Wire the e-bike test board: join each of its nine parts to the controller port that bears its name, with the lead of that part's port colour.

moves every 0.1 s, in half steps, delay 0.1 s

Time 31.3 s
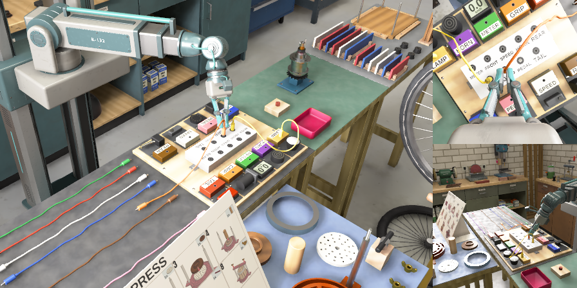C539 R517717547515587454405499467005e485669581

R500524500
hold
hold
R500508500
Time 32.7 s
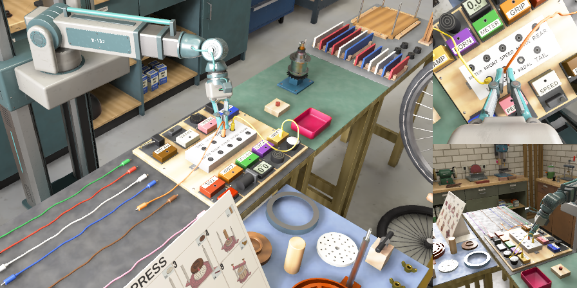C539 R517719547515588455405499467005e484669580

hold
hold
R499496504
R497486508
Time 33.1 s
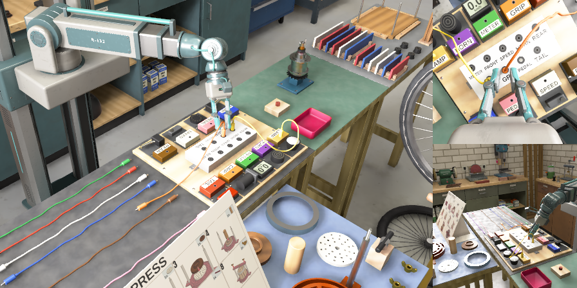C539 R517718547515588455405500467020e484669580

R495470515499500502500
R492452525499498502500
R490432537501494509500
R487412546503486516500
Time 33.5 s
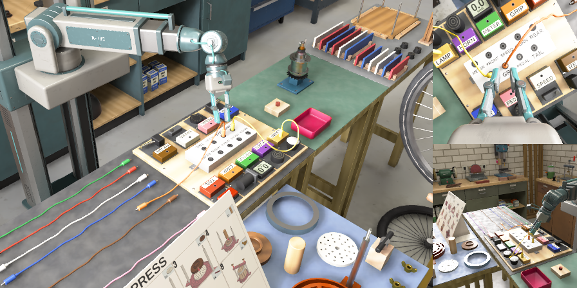C539 R516712551515588455406499467020e484666582

R486398550506476525500
R484392547507468536500
R482400530509462543500
R478418503512458548500
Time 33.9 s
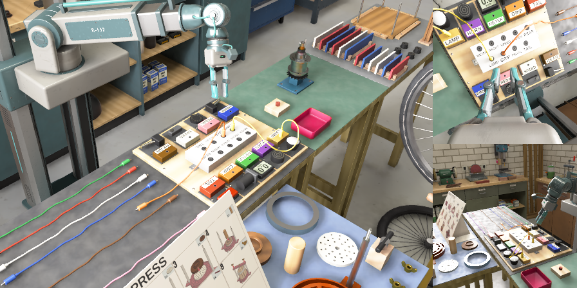C539 R513694559506591459413485453020e485650587

R471444465513456551500
R465468427512454552500
R460488398510454552500
R457498383510454552500
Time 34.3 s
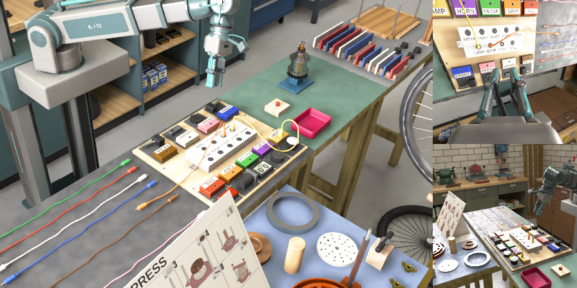C539 R508685552488593465437466430020e491639581

R454504377511454550500
R453506375511454550500
R453510375511454550500
R452512377510454552500
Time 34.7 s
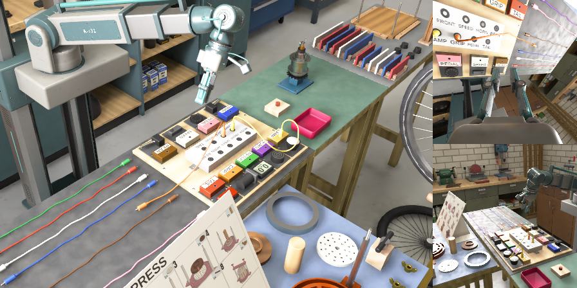C539 R500685530470589466471457414020e494640562

R451522385510454552500
R451538393510454552500
R449558405508454551500
R446578415509454549500
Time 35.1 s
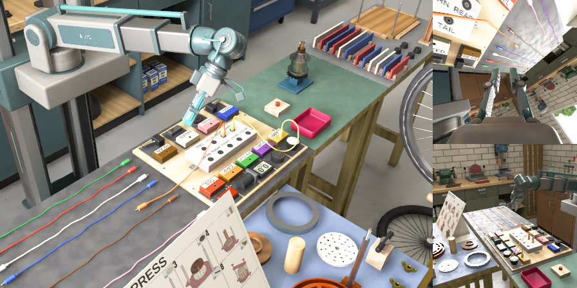C539 R491690510454580461509461408020e496647546

R443592422511454550500
R444600427511454550500
R443604429511454550500
R445604431509454549500
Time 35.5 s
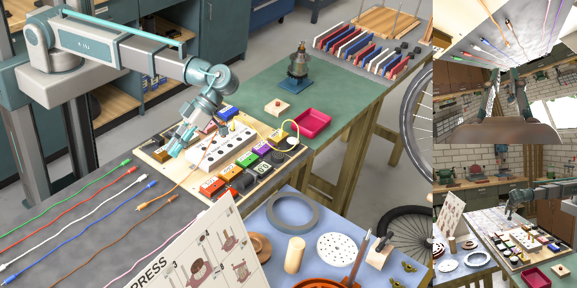C539 R481706496443567452544476414020e493666538

R447596438508458545500
R454584447506464538500
R466566462506472527500
R480544477505482516500
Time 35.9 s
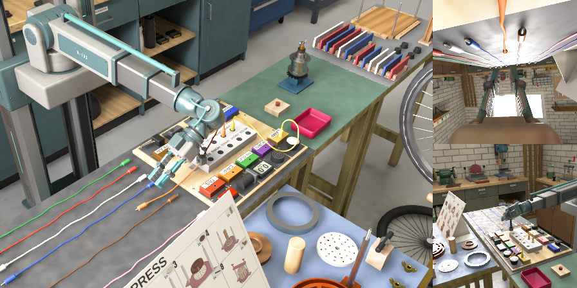C539 R472722485440554441567495426020e487687534

R491524489501490509500
hold
R498504499
hold
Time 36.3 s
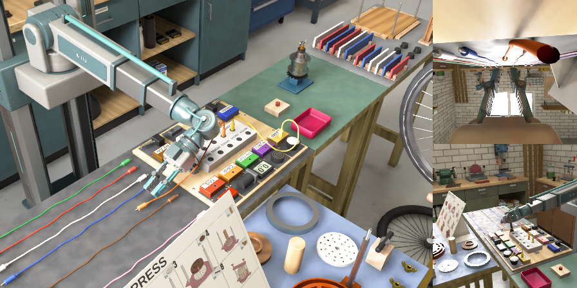C539 R470727483440551438572500431020e484694533

hold
hold
R496508492499504502500
R490518486497506503500
R485528480496508505500
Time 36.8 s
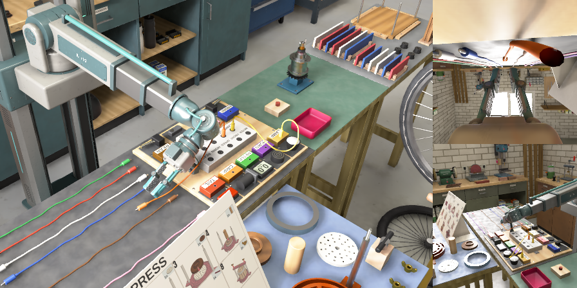C539 R470727483440551438572500430020e484694533

R485534482496508505500
R487528487
R494520492
R497510497
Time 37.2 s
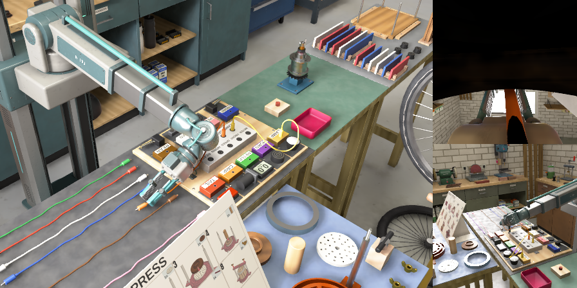C539 R468732480436548440569501427020e485700529

hold
hold
R500500500500500500480
hold
hold
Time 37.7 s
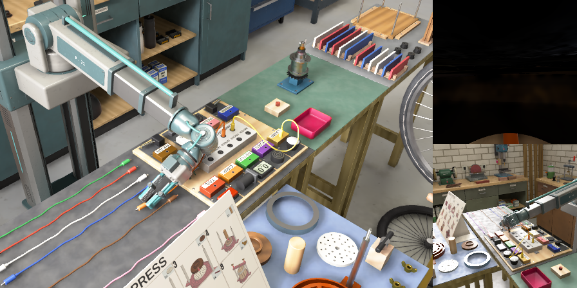C539 R467734479436547440568501427020e484701529

hold
hold
hold
hold
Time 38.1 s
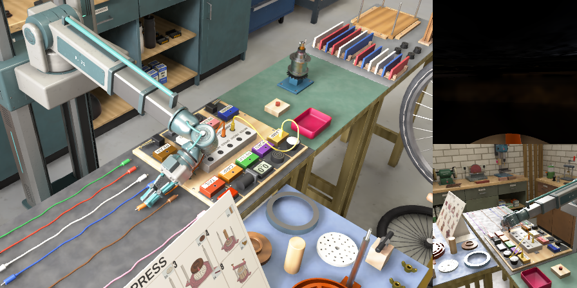C539 R467734479435547440568501427006e484702529

hold
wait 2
R502494501498502499500
R506484502497504497500
R513468504491508489500
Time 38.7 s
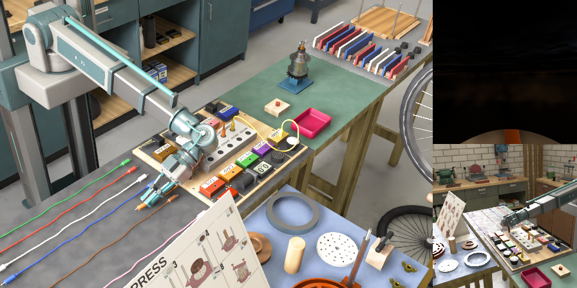C539 R467733479435547440568500427005e485701529

R521454507485514480500
R530440512476522469500
R540432513471530461500
R546428515468536456500
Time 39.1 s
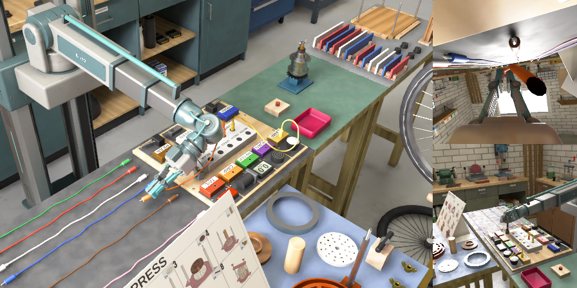C539 R471725481436550441559484421005e487694529

R547426516467538453500
R547426518465540453500
R547426518465542453500
R549430516466542455500
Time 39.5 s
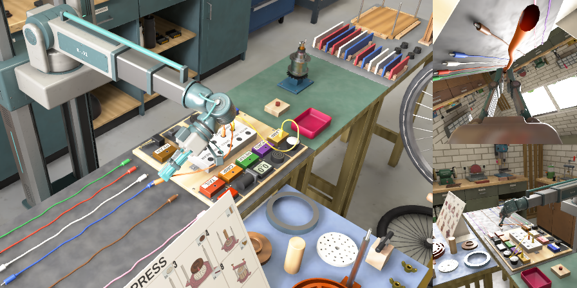C539 R480711484438557445531453417005e494680529

R551436517466544455500
R556446523466544455500
R561456526466546455500
R565466528468546456500
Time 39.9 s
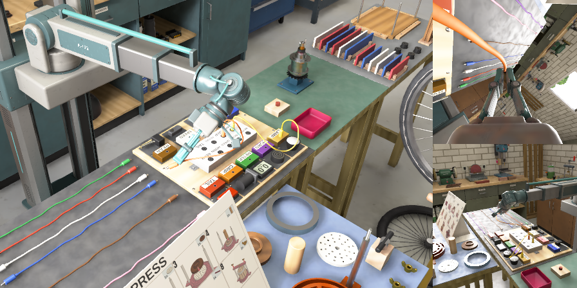C539 R489700487441563449493433426005e501667530

R568476529470548456500
R570480531469548458500
R570482531469550458500
R569482533471552459500
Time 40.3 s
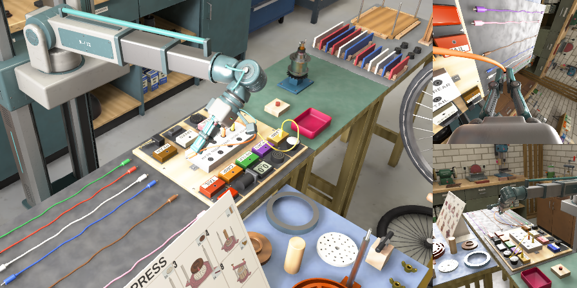C539 R501696493444568453455428447005e510660532

R569482533471552459500
R567482533473554462500
R567484535473554462500
R567484535475554462500
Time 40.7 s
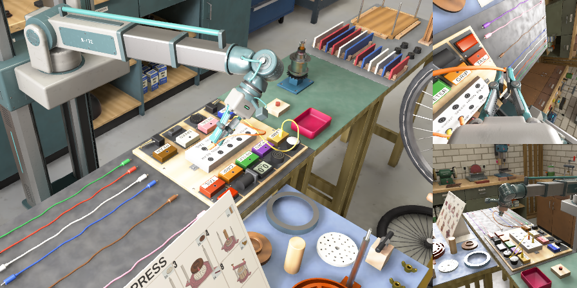C539 R514692499447574458426436479005e520654534

R567484535475556462500
R561490531474556464500
R554502528476558465500
R537522521477558467500
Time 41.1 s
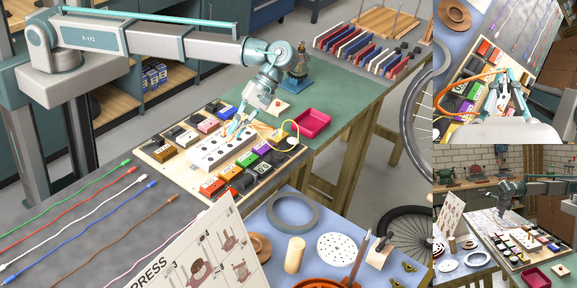C539 R525690505451579463413454516005e530649536

R522540516477560467500
R508560509479560468500
R499572504478562470500
R494580500480560470500
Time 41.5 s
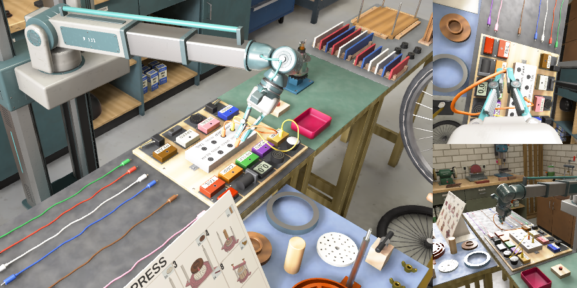C539 R529698507455584469418476552005e532652536

R494580500482558473500
R496570501484548478500
R496560501489538484500
R497542501493524489500
